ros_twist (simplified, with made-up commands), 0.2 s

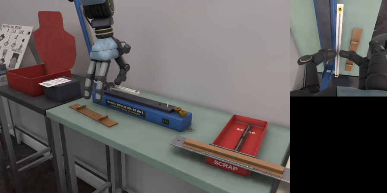R 540 -390 113, 9 -10 -99, -96 26 -12, 6, tips 0 -18 159, 30 99 175, 0 12 160, -30 100 175. Base. Camera -168 -847 382, 85 40 -35, 43 -90 0

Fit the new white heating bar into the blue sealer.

twist: {linear: {x: 0.108, y: -0.185, z: -0.020}, angular: {x: 0.08, y: 0.31, z: 0.09}}
gripper: {position: 0.001}
thumb: {thumb_x: 0.000, thumb_y: 0.000, thumb_z: 0.000}
index: {index_x: 0.000, index_y: 0.000, index_z: 0.000}
middle: {middle_x: 0.000, middle_y: 0.000, middle_z: 0.000}
ring: {ring_x: 0.000, ring_y: 0.000, ring_z: 0.000}
cmd_vel: {linear: {x: 0.000, y: 0.000}, angular: {z: 0.00}}
